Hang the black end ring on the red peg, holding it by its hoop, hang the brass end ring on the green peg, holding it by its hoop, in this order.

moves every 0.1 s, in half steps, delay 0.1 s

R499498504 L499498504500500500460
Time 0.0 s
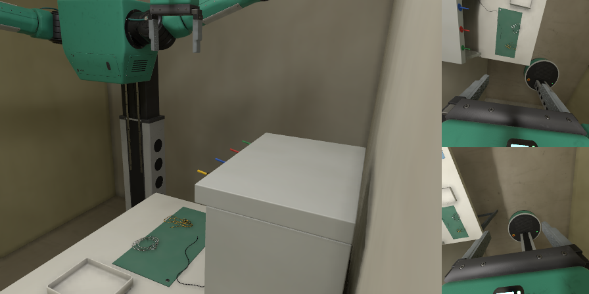C518 R342505458501600500410500544110e276473521 L469504454500600500410500544110e530449525

L500502494499494499460
L502510480494486498460
L505520464491476498460
L506526454487470497463
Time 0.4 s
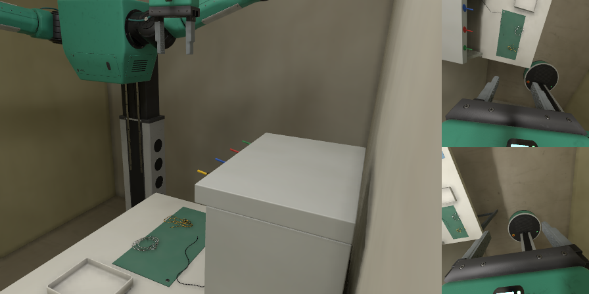C518 R342505458500600500410500544110e276473521 L470506449501600497406502534049e529450522

L507528450487466497500
L507526450487466497500
L505526449486466495500
L508526448487466494500
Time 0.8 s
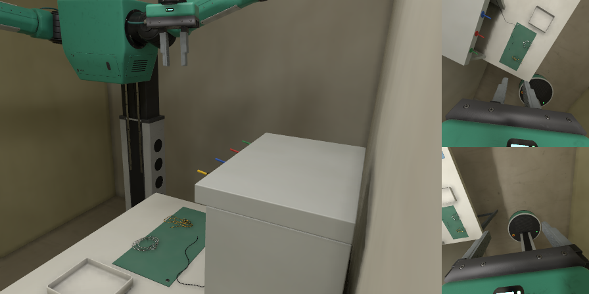C518 R342505458500600500410500544110e276473521 L471513437507599489401507508032e527451515

L507528450488466495500
L507528450487466497500
L507526450486466495500
L507526450486466495500
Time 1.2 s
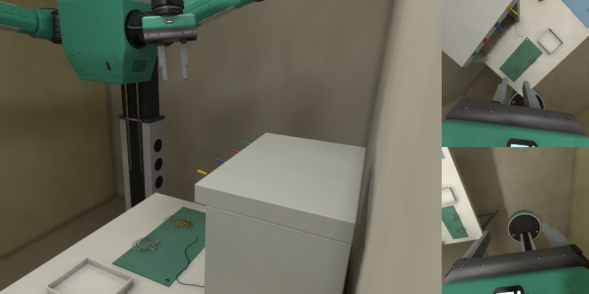C518 R342506458500600500410500544110e276473521 L473519425514598483402511481032e523452507

L507526450486466495500
L507526450486468495500
L507524450486468495500
L507524450486466495500
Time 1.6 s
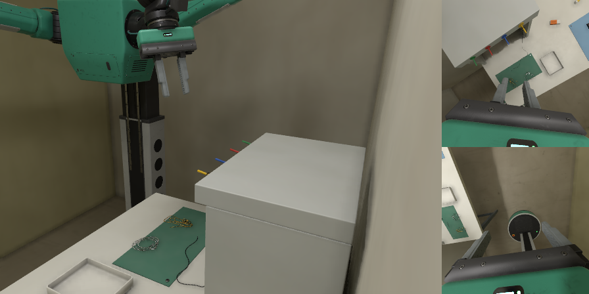C518 R342505458500600500410500544110e276473521 L475526414523595478411511456032e517449498

L507526450487466497500
L507526450486466498500
L507526450484466497500
L507526450486468495500
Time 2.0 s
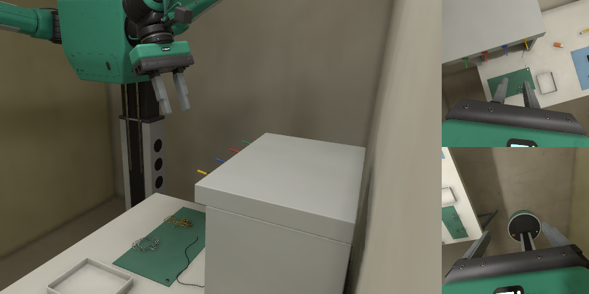C518 R342505458500600500410500544110e276473521 L477532402532592476426508433032e507447487

L510528450486468495500
L514532448487466497500
L521538449487468497500
L527542452488472495500
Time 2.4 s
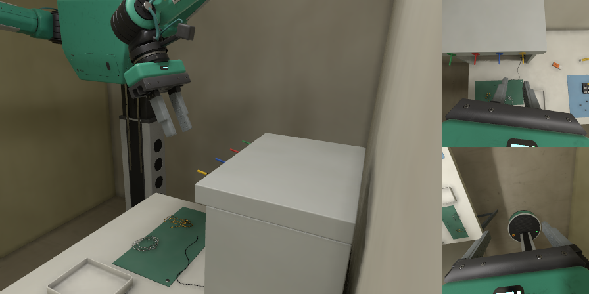C518 R342505458500600500410500544110e276473521 L481540390541589477446504416032e496448476

L524538460491480498500
L518526473493486499500
L512512487
hold
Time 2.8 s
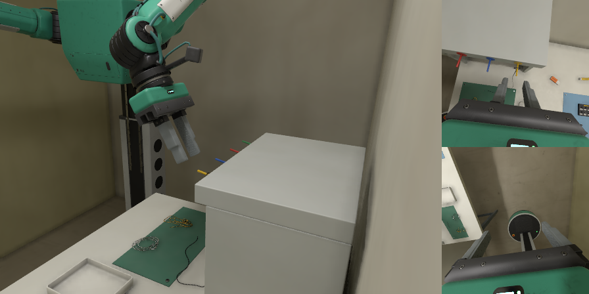C518 R342506458500600500410500544110e276473521 L485547382545587479456500410032e490453470

R499498504
L499496504
hold
hold
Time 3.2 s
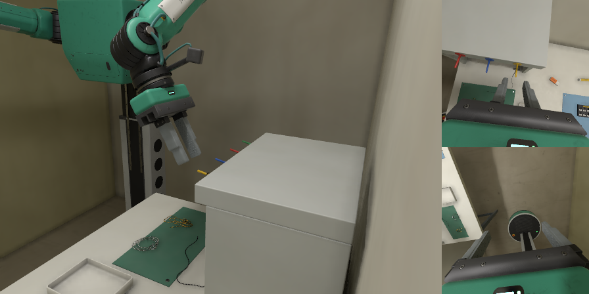C518 R342505458500600500410500544110e276473521 L485547383544587478456500410032e490453470

hold
L499494507
hold
hold
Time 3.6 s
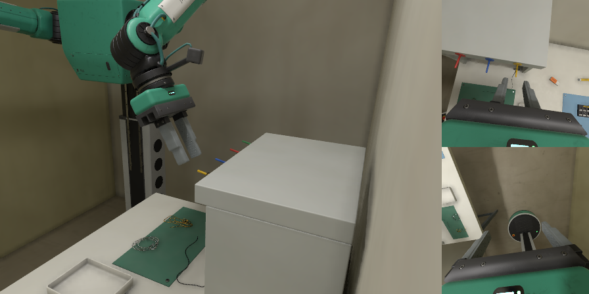C518 R342506458500600500410500544110e276473521 L485547383544587478456500410032e490453471

hold
L501498501
L511508496500498500500
L524518491499498499495
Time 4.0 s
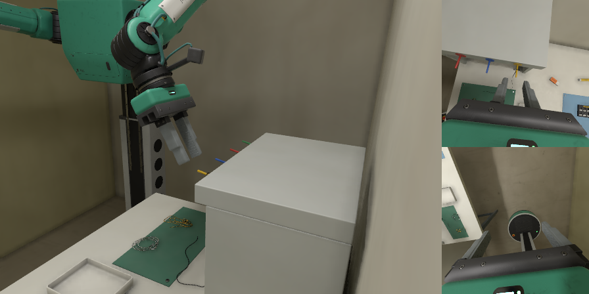C518 R342506458501600500410500544110e276473521 L486548382545587478456500410032e490454470

L529526488499498499500
L526526488
L522524493
L515518498500500500500
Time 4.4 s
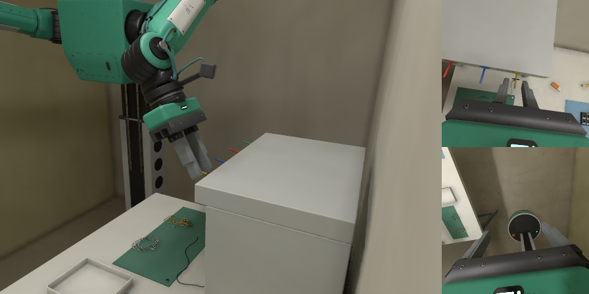C518 R342506458500600500410500544110e276473521 L492554379545587479457500410027e490457469

L507508501
hold
hold
L500496503500500500494
hold
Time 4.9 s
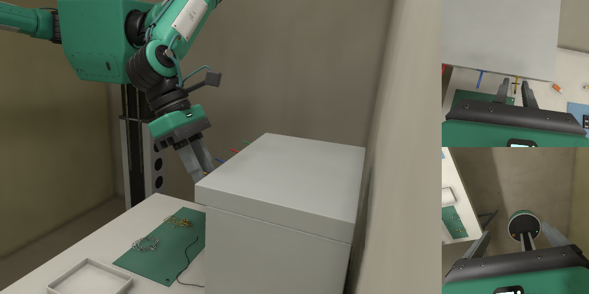C518 R342506458500600500410500544110e276473521 L493556379545587479457500410027e490460468

hold
hold
L499496504499500499496
hold
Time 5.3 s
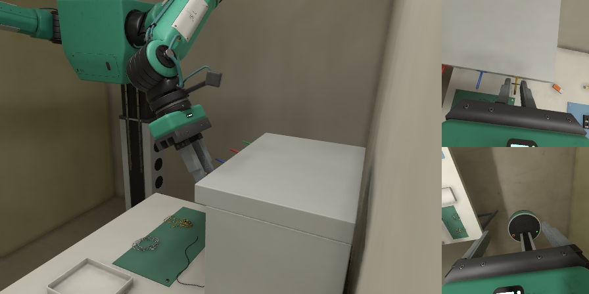C518 R342506458500600500410500544110e276473521 L493556379545587479457500409018e490460468

L497496503500500500500
hold
L499496504500500500495
hold
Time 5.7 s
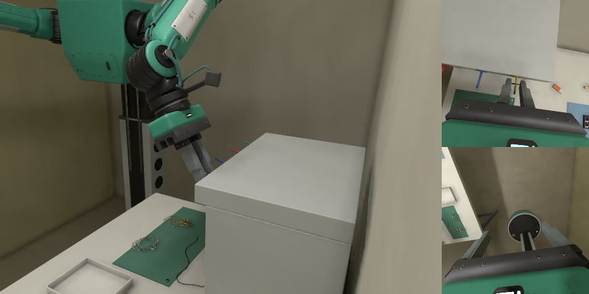C518 R342506458500600500410500544110e276473521 L493556379545587479457500410017e489460468

hold
hold
hold
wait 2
L491490508
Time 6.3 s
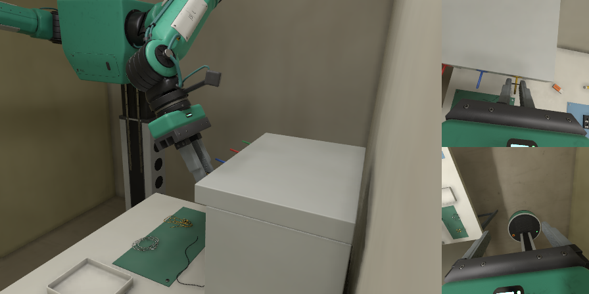C518 R342506458500600500410500544110e276473521 L493556379545587479457500410017e489460468

L480484514
L466482521500502500500
L456486528
L464488540
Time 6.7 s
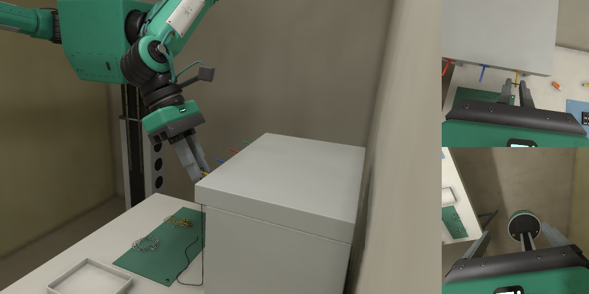C518 R342506458500600500410500544110e276473521 L488553381545587478457500410017e489456469

L479490554e509478514
L509492572e533480529
L535496584e555484546
L547498592501498501500
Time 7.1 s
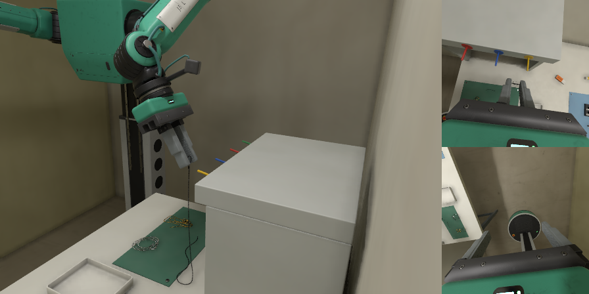C518 R342506458501600500410500544110e277473521 L486552394545586478456500410017e498451477

L547496592
L542496582
L538498566
L532500536
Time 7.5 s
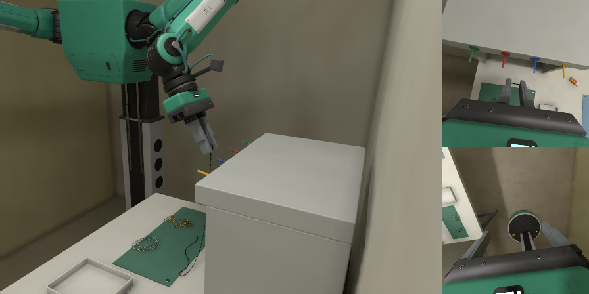C518 R342505458500600500410500544110e276473521 L494552410544587478457500410017e510451488

L528502511
L517500502
Le494496495
hold
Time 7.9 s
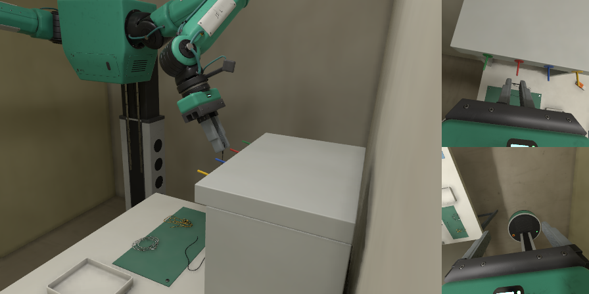C518 R342506458501600500410500544110e277473521 L500553414545587479457500410017e514452492

hold
hold
hold
hold
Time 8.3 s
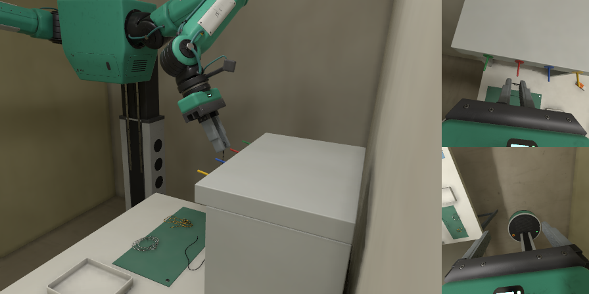C518 R342506458500600500410500544110e277473521 L500553414545587479457500410017e514451492

hold
hold
hold
hold
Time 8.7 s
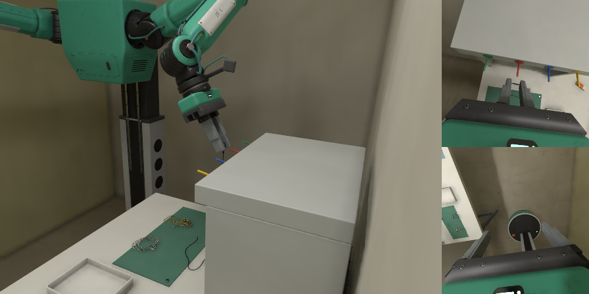C518 R342506458500600500410500544110e277473521 L500553414545587479457500410017e514451492

hold
hold
hold
hold
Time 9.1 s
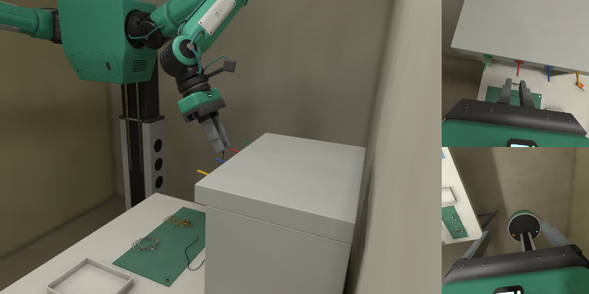C518 R342506458500600500410500544110e277473521 L500553414545587479457500410017e514451492

hold
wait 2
L511500496499500499500
L523502489
L530504487
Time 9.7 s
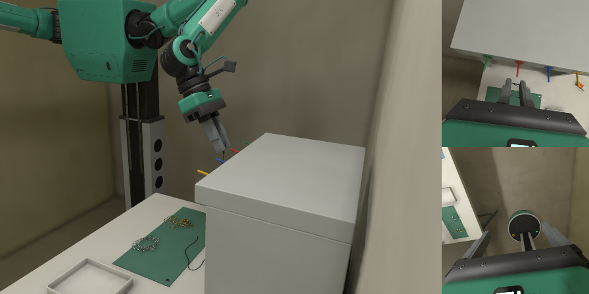C518 R342506458500600500410500544110e276473521 L501553414545587479457500410017e514452492

L529504488
L521504494
L511506499
L506502502
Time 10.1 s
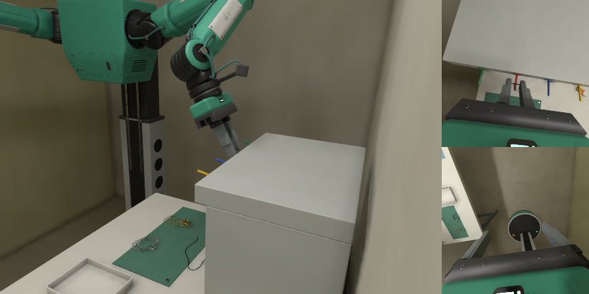C518 R342506458500600500410500544110e276473521 L507555410545587479457500410017e515455492

hold
hold
hold
hold
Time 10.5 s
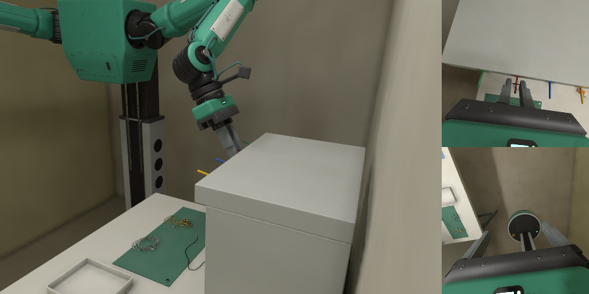C518 R342506458500600500410500544110e276473521 L508556410545587479457500410017e515455492

hold
hold
hold
hold
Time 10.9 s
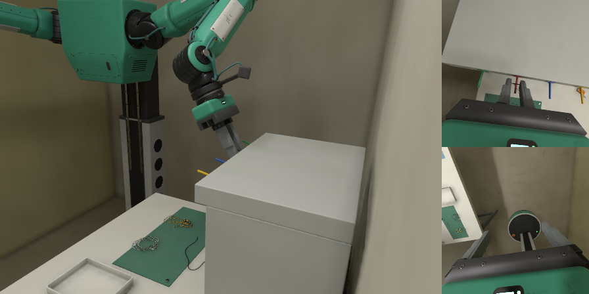C518 R342506458500600500410500544110e276473521 L508556410545587479457500410017e515455492

L500498503500500500513
hold
hold
L499496504
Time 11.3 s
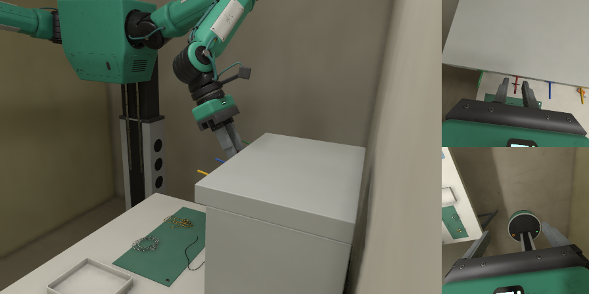C518 R342506458500600500410500544110e276473521 L508556410545587479457500410030e515455492

L492492506
L481486513
L471480517
L463474521
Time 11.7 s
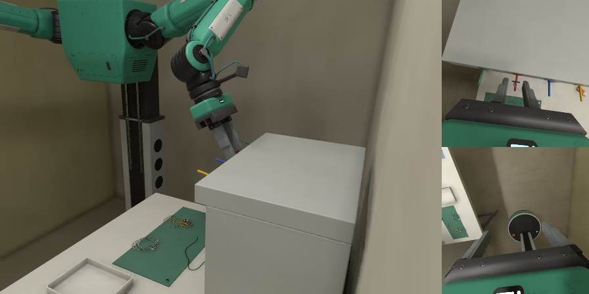C518 R342506458500600500410500544110e276473521 L505554411545587479457500410030e515453492

L464476519e487480497
L473482516
L485488511
L493492507
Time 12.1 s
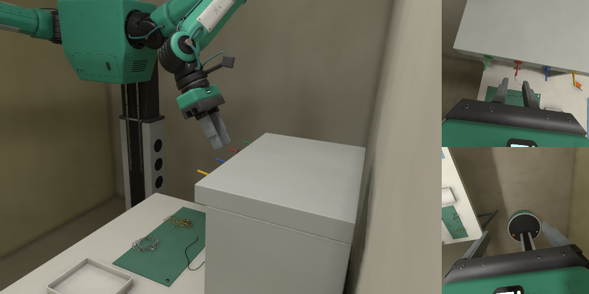C518 R342506458501600500410500544110e277473521 L498550415545587479457500410030e513450493

L499496504
hold
hold
L487510518503502505525
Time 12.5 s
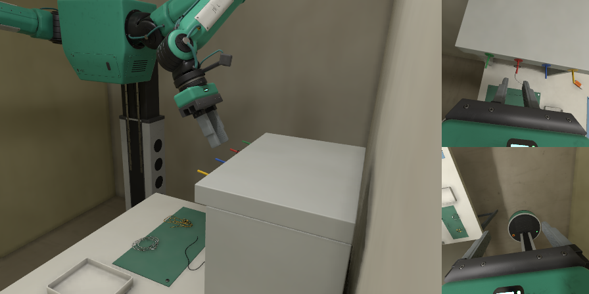C518 R342506458500600500410500544110e277473521 L498550415545587479457500410030e513450493

L475528534508504515500
L465550549511504523500
L458566556513504528500e524546506
L459576555514504526500e521554500
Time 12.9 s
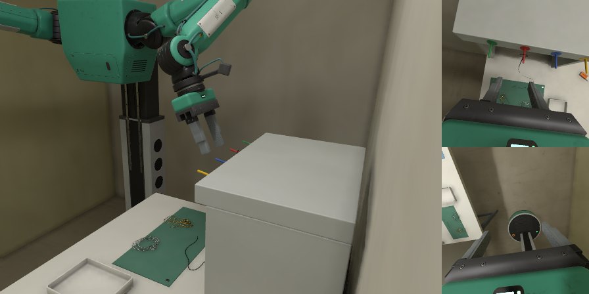C518 R342506458501600500410500544110e276473521 L493556420536592482455500411055e517454495

L465578546513504522500e521560500
L474570536508502518500e517560499
L480562528508502515500e516554500
L480570528508502515500
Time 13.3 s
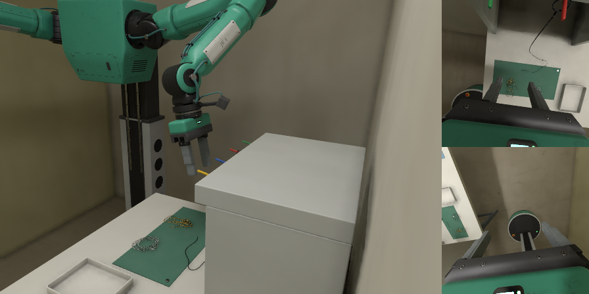C518 R342506458500600500410500544110e277473521 L485575430518598491452501412055e522468495

L479582530508502518500e510566495
L483584528508502518500e484534470
L484578521508504515500e470504458
L485560514505504512500e471504461
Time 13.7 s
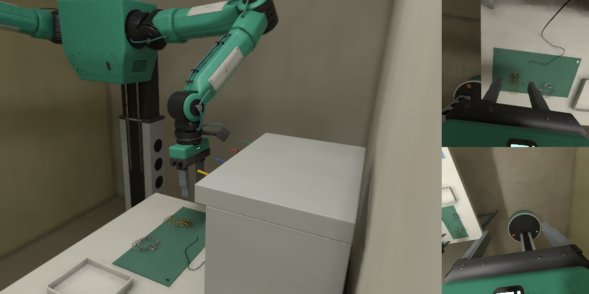C518 R342505458500600500410500544110e276473521 L481593436506600498451501413055e520476490

L491542510503502508500
L496520507500500506500
L498504506
hold
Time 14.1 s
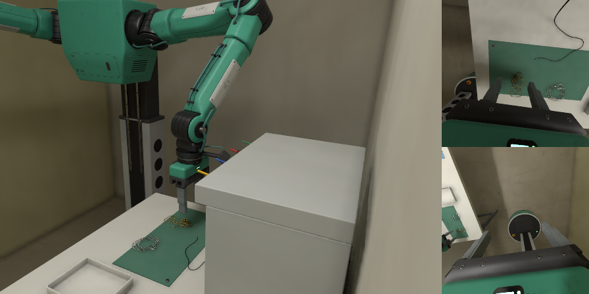C518 R342506458501600500410500544110e276473521 L480601437500600500450500413055e518477487

hold
hold
R497506503e504508498 L500506503e494506492
R499522504e504524498 L500520503e495522493
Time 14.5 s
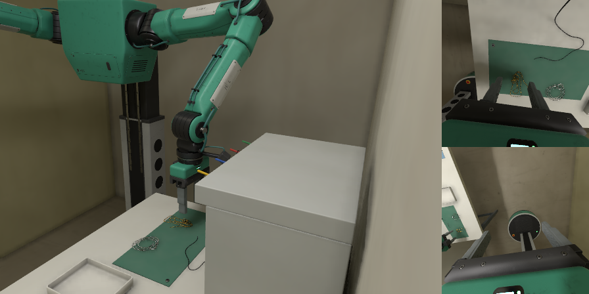C518 R342506458500600500410500544110e276474521 L479601437500600500450500413055e518478487

R499534504e504538498 L499532504e497536495
R500536503e505540497 L500534503e497540497
R500528503e505532497 L500528503e495532493
R499514504 Le495518493
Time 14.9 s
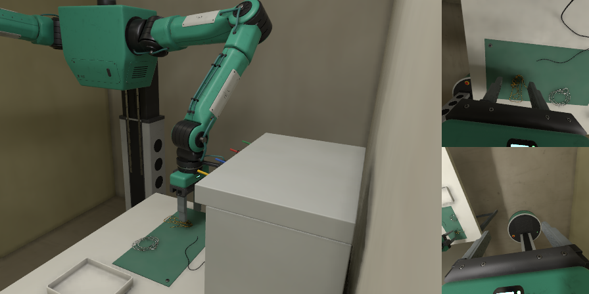C518 R342513458500600500410500544110e277481521 L480609437500600500450500413055e518486487

hold
hold
hold
R499498501
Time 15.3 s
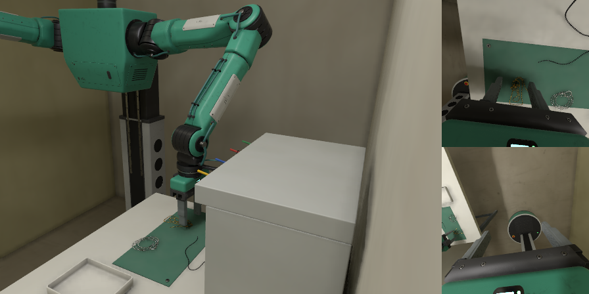C518 R342514458500600500410500544110e276482521 L480610437500600500450500413055e518486487

L499498501
L497506503
L493514502
L493514502
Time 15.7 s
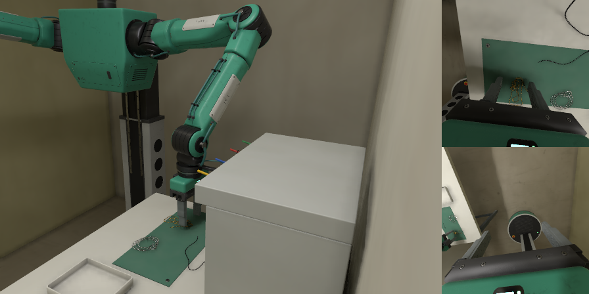C518 R342514458500600500410500544110e276481521 L479611437500600500450500413055e516486485

L495510503
L497508503
L499506504500500500500e480498480
Le483498483
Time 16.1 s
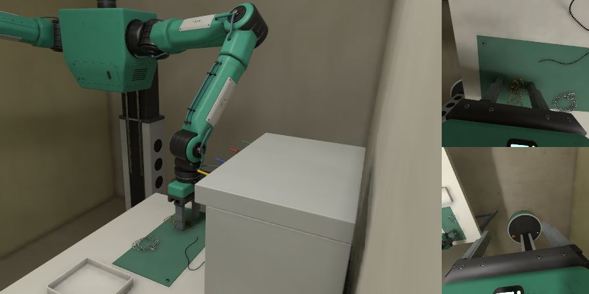C518 R342514458500600500410500544110e276482521 L478614437500600500450500413055e513485482

L500506503
hold
hold
L502504504500500500496
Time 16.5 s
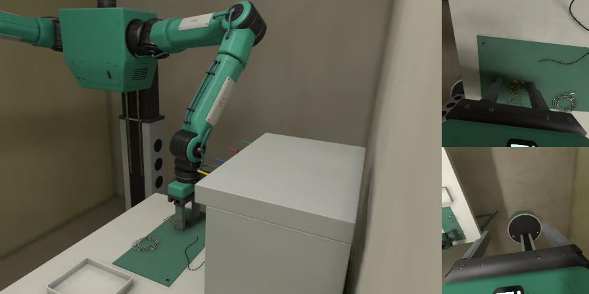C518 R342514458501600500410500544110e277481521 L478614437500600500450500413055e513485482

L500500503
L502500504500500500497
L500500506500500500497
L500500506500500500497
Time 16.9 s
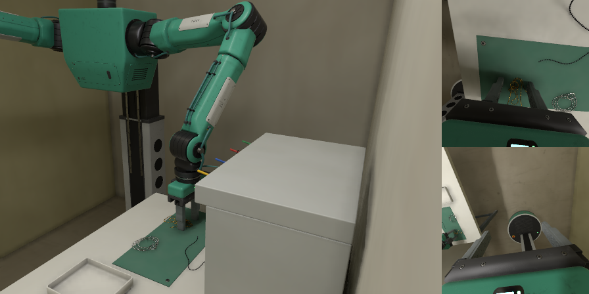C518 R342514458500600500410500544110e276481521 L478614437500600500450500413050e513485482

hold
L500500503499500499497
hold
L500500503500500500497
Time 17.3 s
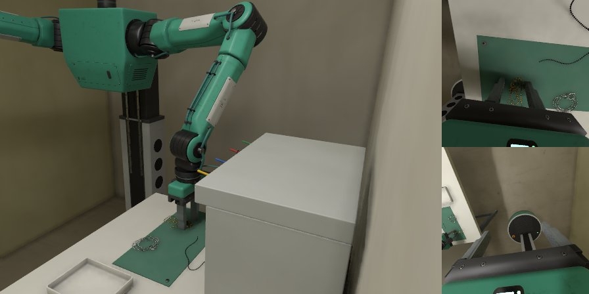C518 R342514458500600500410500544110e276481521 L478614437500600500450500413044e513485482

hold
L500500503500500500497
hold
L500500503499500499497
